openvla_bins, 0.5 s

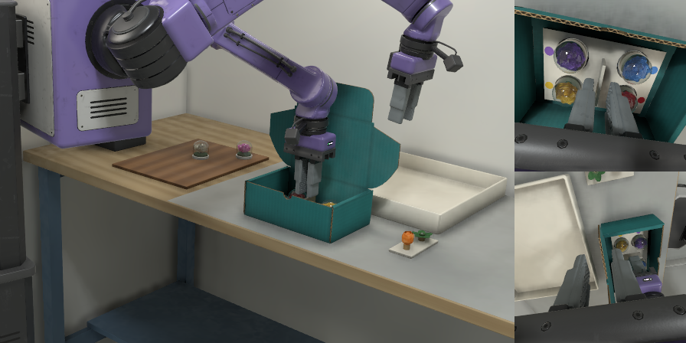R 280 -111 1579, -16 91 39, -63 21 -75, 30. L 102 36 1667, -4 95 31, -78 -23 58, 18. Base. Camera 614, 5 -95 -31

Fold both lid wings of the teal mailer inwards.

128 128 128 128 128 128 80 107 76 123 128 182 130 81 128 128 128
